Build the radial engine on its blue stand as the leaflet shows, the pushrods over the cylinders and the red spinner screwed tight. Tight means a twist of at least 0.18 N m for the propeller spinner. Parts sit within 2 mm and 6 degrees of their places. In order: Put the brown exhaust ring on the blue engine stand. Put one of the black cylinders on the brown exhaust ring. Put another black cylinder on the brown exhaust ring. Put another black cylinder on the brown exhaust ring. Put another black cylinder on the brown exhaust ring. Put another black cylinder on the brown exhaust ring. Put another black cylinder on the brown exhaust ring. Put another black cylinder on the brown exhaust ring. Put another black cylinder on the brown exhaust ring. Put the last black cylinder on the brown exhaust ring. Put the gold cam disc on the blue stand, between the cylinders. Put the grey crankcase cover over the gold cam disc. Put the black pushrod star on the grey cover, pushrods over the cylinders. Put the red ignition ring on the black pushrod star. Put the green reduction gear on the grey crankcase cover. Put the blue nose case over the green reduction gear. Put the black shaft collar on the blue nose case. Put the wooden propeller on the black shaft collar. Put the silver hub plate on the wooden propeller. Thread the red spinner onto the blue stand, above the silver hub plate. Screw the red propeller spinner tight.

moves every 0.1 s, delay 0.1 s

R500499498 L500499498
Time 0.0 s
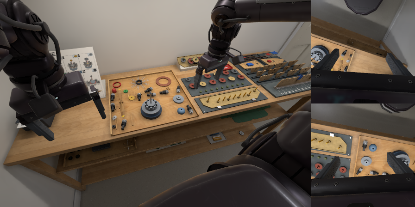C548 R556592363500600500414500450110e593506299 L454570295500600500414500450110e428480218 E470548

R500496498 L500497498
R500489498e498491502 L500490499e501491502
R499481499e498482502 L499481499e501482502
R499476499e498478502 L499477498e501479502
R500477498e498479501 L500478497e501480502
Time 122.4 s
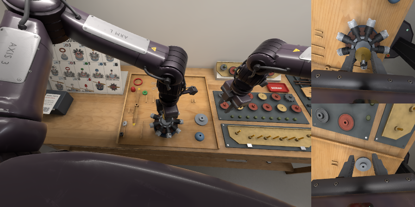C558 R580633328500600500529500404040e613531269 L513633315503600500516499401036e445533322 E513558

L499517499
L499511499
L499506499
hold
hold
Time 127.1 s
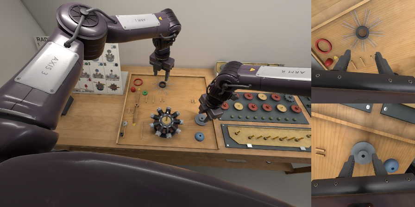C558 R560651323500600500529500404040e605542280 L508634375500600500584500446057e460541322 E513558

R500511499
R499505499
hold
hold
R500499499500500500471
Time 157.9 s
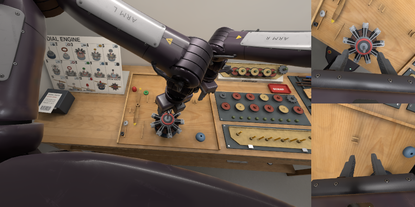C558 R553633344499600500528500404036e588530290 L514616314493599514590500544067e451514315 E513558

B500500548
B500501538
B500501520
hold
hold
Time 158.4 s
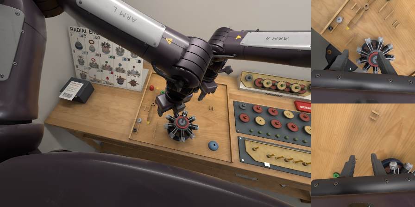C558 R553633344500600500529500404036e590530287 L514616314493599514590500544067e455514315 E513558

hold
hold
hold
R502503487500500500520 L498506509500497499475
R506507473 L498514520499494498500
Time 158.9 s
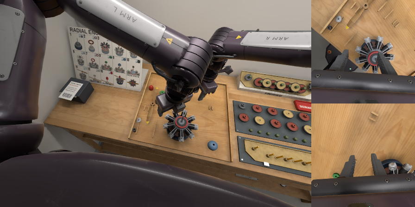C558 R553633344500600500529500404036e591530287 L514616315493599514589500545067e454515316 E513558

R510510463 L499520528498492498500
R512511457 L499523534498490498500
R513513454 L498525537498489497500
R512514452e522502482 L497526538498489497500
R512514451e521504481 L496526538498489497500
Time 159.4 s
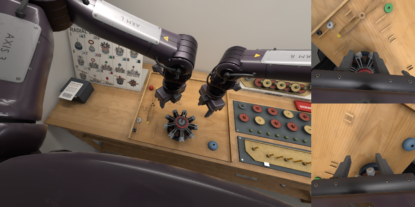C558 R559640322500600500529500404056e606531276 L513629333495600508580499560042e451526320 E513558

R512513452e527517476 L497525538498489497500
R512513453e531527471 L497525538498489497500
R512512456e525523472 L498526537498489498500
R510511462e519518475 L498525537498489498500
R507508470500499499500e513516481 L498524535498490498500
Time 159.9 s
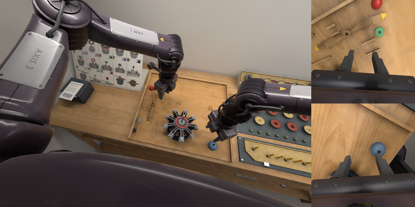C558 R566648297499600500529501404056e621542261 L512644355498600502565499576042e456539322 E513558

R503504483 L497520530499491498500
L497515523499493498500e514525498
L498508512500496499500e508519498
L499502503
hold
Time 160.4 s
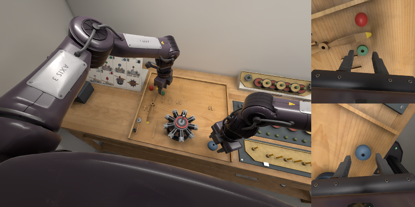C558 R567649290500600500529500404056e623544257 L511653367500600500555500584042e461548322 E513558

R500499499
hold
hold
hold
R500500500
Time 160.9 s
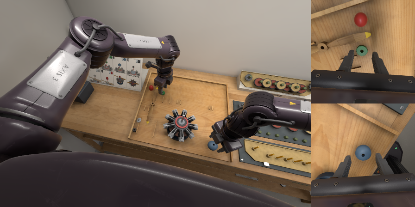C558 R567649291500600500529500404056e623544257 L511652368500600500555500584042e461548322 E513558

L498499498
hold
hold
hold
L498505498
L498510497
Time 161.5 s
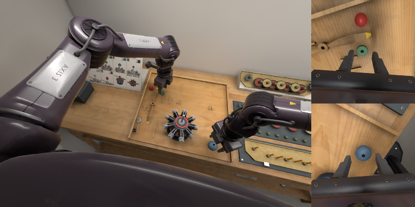C558 R568650291500600500529500404056e623544257 L511652368500600500555499584042e461549322 E513558

L498512498
L498511499
L498507498
L498502499500500500500
hold
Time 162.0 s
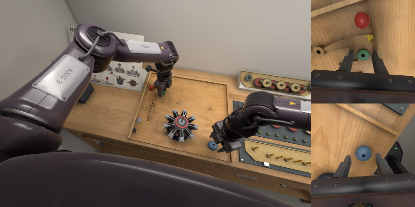C558 R568650291500600500529500404056e623544257 L511658367500600500555500584042e462552322 E513558

L499499499500500500471
hold
hold
hold
hold
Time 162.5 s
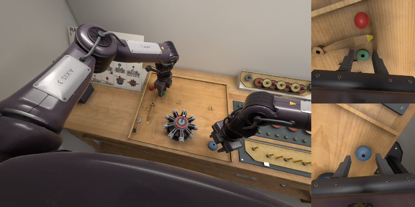C558 R568650291500600500529500404056e623544257 L511658367500600500555500584038e462552322 E513558

hold
hold
hold
L500489494
L501478489500501500500
L504471481500502500500
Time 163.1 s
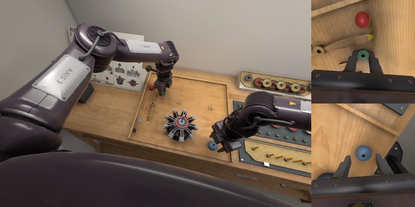C558 R568650291500600500529500404056e623544257 L511655366500600500555500584026e460548322 E513558

L507469471500503500500
L510470465500503500500
R499499499 L511471461499503500500e494480499
L512472459499503500500
L512472459500503500500
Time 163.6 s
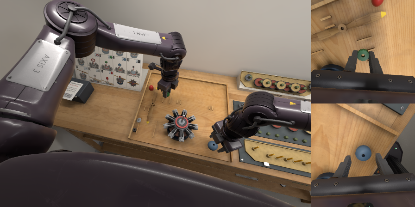C558 R568650291500600500529500404056e623544257 L517639349500600500559500580026e454537322 E513558

L512473459500504500500
L512472460499504500500
L512472460499504500500e508482495
L512474460500503500500e511475492
L511478461500503500500e512481493
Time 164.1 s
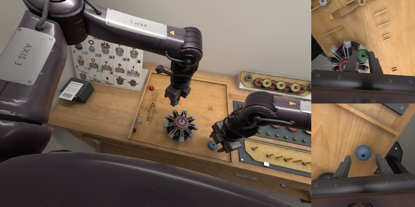C558 R568650291500600500529500404056e623544257 L524623326500600500565500576026e456526320 E513558

L510484463499503500500e511489495
L508492472499503500500
L505498481
L502501490
hold
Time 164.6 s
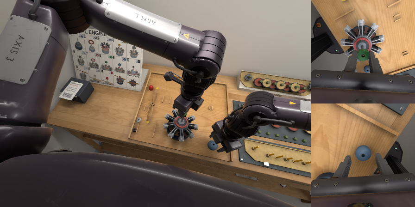C558 R568649291500600500529500404056e622544258 L529618311500600500568500573026e460523319 E513558

hold
hold
hold
L499500499
L500501500
L500502500
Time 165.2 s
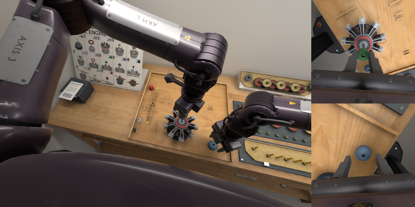C558 R568649291500600500529500404056e623544258 L529619311500600500568500573026e460524319 E513558

L499503499
L498504499
L498505499
L499505499
L499505499
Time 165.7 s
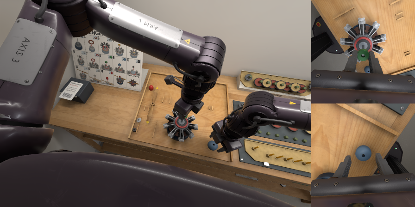C558 R568649291500600500529500404056e623544258 L529621311500600500568500573026e461525319 E513558

L499505499
L499505499
hold
L498500499
hold
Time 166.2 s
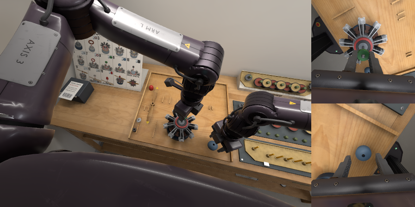C558 R568649291500600500529500404056e622544258 L529623311500600500568500573026e461526319 E513558

hold
R498503499 L499507499
R497508498 L499515499
R498512499 L499519500
R499514499 L498520500
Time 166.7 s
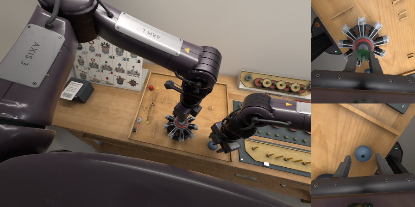C558 R567653291500600500530500404056e622546259 L529629311500600500568500573026e462530320 E513558

R499514499 L499517499
R499511499 L499512499
R499506499 L499505499
hold
hold
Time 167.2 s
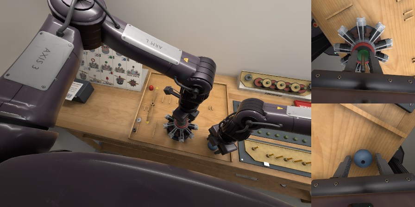C558 R567658291500600500529500404056e621549260 L529635311500600500568500573026e463533320 E513558

hold
hold
hold
R498499499
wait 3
R499499499500500500472 L498500499500500500511
hold
hold
R499499500
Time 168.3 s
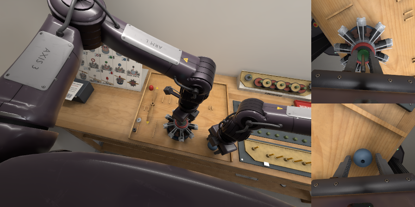C558 R567658290500600500529500404054e621549260 L529635311500600500568500573026e463533320 E513558

hold
L499499499
hold
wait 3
R494488502 L499486499
R488475505e495487508 L497472499e493484498
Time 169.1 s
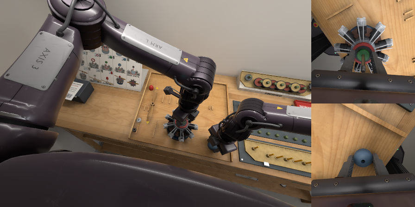C558 R567657291500600500529500404043e621548260 L529634311500600500568500573037e463532320 E513558

R481466508e491482514 L490466499500498498500e483480498
R475462511 L482469499499496497495
R471460514 L471483499499493495500
R469460516 L463499499498490494500
R467461517e475473523 L459515499497489493500
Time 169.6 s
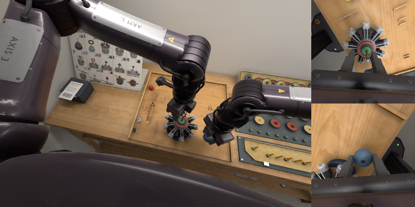C558 R556640296500600501529501404043e616540268 L522620311505600499563497577037e449525321 E513558

R467462517e471468522 L458525498497489493500
R466465516e469467519 L458529498497489493500
R465471516e467471518 L458530498497489493500
R468481516e469483517 L458530498496488493500
R472492514 L459530498496489493500
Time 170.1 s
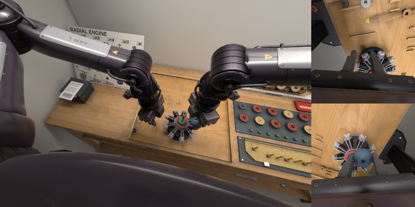C558 R537619307500600500529500404043e597522280 L497635311520598496542495590032e412539314 E513558

R481501509 L460530498496489494500
R490506505 L462528498496490494500
R497505501 L468524498496491495500
R501502499 L475518498497493496500
L487509499e488508486
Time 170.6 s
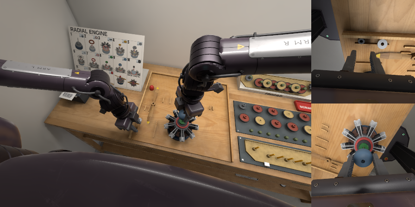C558 R529620311500600500529500404043e593523284 L477651310532594493524499597032e391549298 E513558

L497502500499499500500
L501500499
hold
L500499499501500500500
hold
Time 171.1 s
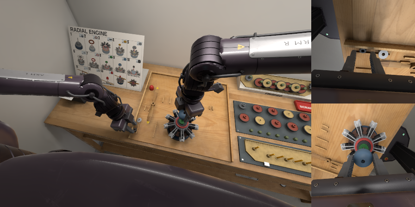C558 R529620311500600500529500404043e592523284 L475652310533594492522500598032e390550297 E513558

R501499497
R502499497
hold
hold
hold
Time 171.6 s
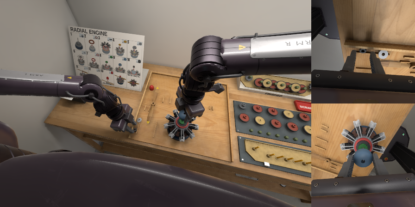C558 R530620311500600500529500404043e593523284 L475652310533594493522500598032e389550296 E513558

R501500499
R502501499
R503502500
R503502500
R502502499
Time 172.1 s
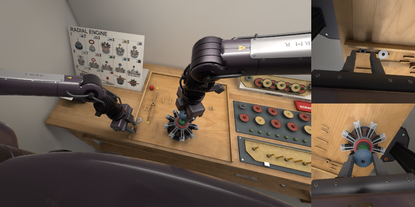C558 R530621311500600500529500404043e593524284 L475652310533594493522500598032e389550296 E513558

R501504498
R500505498
R500505499
R501505499
R501505499
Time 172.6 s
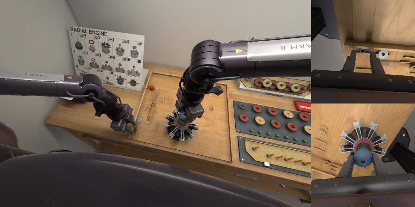C558 R531624311500600500529500404043e593525285 L475652311534594493522500598032e390550296 E513558

R501505499
R501503499
hold
hold
R499501498
hold
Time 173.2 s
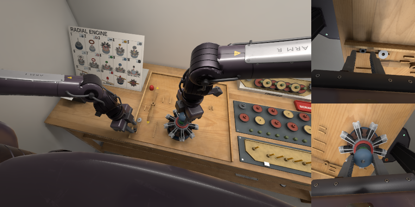C558 R530625311500600500529500404043e593526285 L475652311533594493522500598032e390550297 E513558

R500500499
R502499500
R502499499
R501500499
R500500499
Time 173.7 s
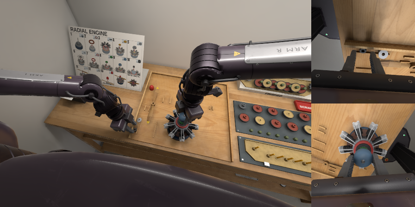C558 R531625311500600500529500404043e593526285 L475652311534594493522500598032e390550296 E513558

hold
hold
hold
R500506498 L503502498
R501512498 L505504498
R501516499 L506506498
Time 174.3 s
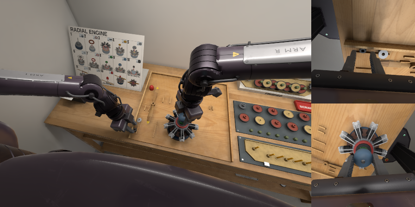C558 R530627311500600500529500404043e592528286 L476653310533594493522500598032e390550298 E513558

R501516499e496507504 L505507498
R501513499 L504506498
R500508498 L503505498
R500504498 L502503498
R501501499
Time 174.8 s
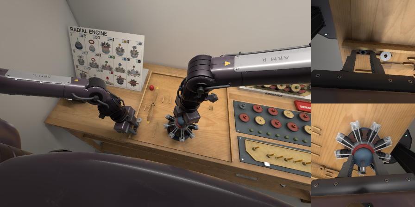C558 R530634311500600500529500404043e591531287 L478656310533594493522500598032e392552300 E513558

hold
hold
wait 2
L502499499
hold
hold
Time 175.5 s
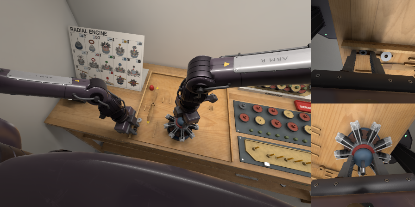C558 R530634311500600500529500404043e591531287 L478656310533594493522500598032e393552300 E513558

L501499499
hold
hold
R500499499500500500510 L501499499500500500469
hold
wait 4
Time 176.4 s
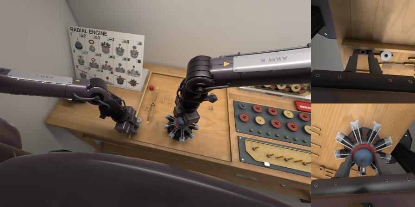C558 R530634311500600500529500404053e591531287 L478656310534594493522500598017e393552300 E513558

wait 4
L500500499500500500510
L500500499500500500507
hold
hold
L501499499
hold
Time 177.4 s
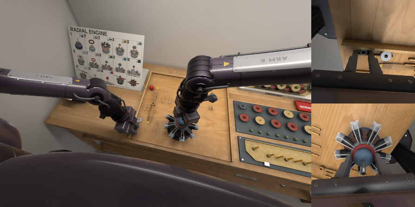C558 R530634311500600500529500404053e591531287 L478656310534594492522500598024e393552300 E513558

L500499499
L498500499
L497500500500500500476
hold
L500499499
hold
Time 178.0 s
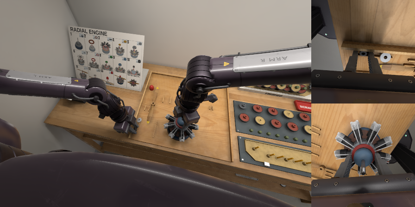C558 R530634311500600500529500404053e591531287 L477656310534594492522500598017e392552299 E513558

hold
hold
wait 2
R502487500500499500500 L501487499
R504473503500497500500 L503474499
R507467508500493500500 L509467499500501501500
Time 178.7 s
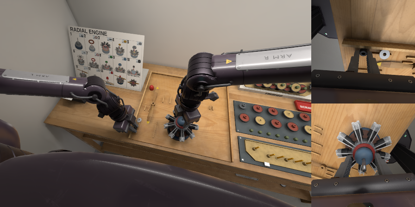C558 R531629312500600500531500405053e592527286 L478651310534594493522500598017e391550297 E513558

R509469513500489500484 L517465498500503501500
R513479519500486500500 L528467499500505500500e519485519
R515491524500483500500e497490498 L536471500500507500500
R516502525500482500500 L542474500500508500500
R515508525500482500500 L543475500500508500500
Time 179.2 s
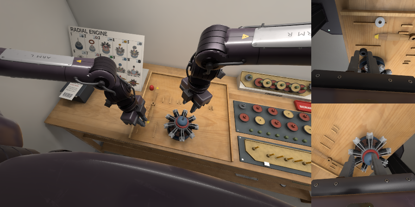C558 R538620324500600500557500418037e593521283 L493634310532594489532500595017e402543308 E513558

R515511524500481500500 L543475499500508500500
R515511524501481500500 L543475498500508500500
R515510523501482500500 L543475499500508500500
R515510523501482500500 L544475500500508499500e543485514
R515511524501482500500 L542480499500507499500
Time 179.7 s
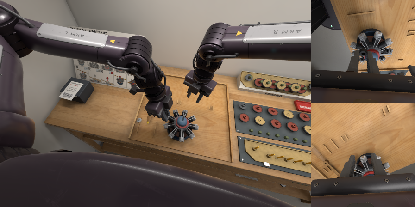C558 R546627338500600500582500443037e589523286 L517620310530594484546500589017e425535319 E513558

R515511524500482500500 L538485499500506499500
R515510525500482500500 L529492499500505499500
R513509523501482500500e492518509 L519498499500504500500
R511508519501485500500e495521508 L509500499
R509506514500489500500e493514506
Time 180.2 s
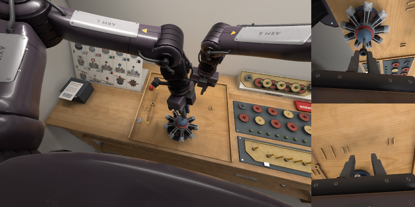C558 R553632351500600500596500472037e584530290 L531617310529594481554500584017e439533321 E513558

R504502507500494500500 L499499499500500499500
R501499501501498500500
L499500499
hold
R500500499
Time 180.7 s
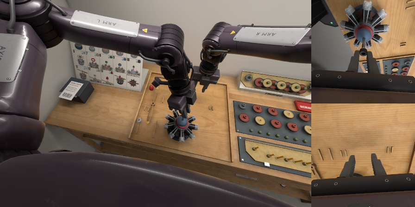C558 R555633353500600500598500478037e584531290 L531616310530594481554500584017e438533322 E513558

hold
hold
L499500499
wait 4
L499500498
L499502498
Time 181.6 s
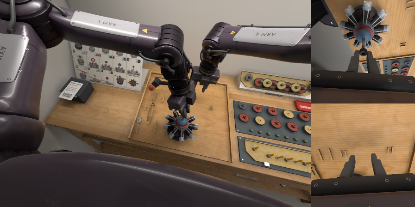C558 R555633353500600500598500478037e584531290 L531617310529594481554500584017e438534321 E513558

L499503498
L499503499
L500504499
L500505499
L499505498
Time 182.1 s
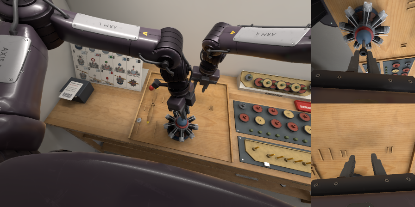C558 R555633353500600500597500478037e584531290 L531619310529594481554500584017e438535322 E513558

L499505499
L499505499
L500504499
L500502499
hold
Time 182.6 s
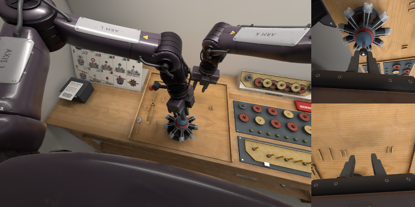C558 R555633353500600500598500478037e584531291 L531621310530594481554500584017e438536322 E513558

hold
L500501500
hold
L500500499
L499501497
L499501498
